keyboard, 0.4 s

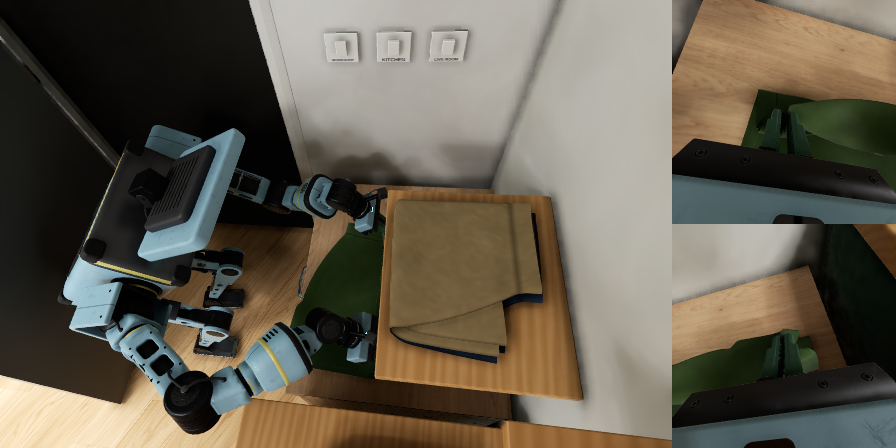R 33 1051 258, 74 66 -11, -15 1 -99, 4. L 47 1081 621, 62 78 -10, -15 -1 -99, 10. Base. Camera 1817, -9 86 51, 99 10 0

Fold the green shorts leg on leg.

R> f1 z2 L> x5
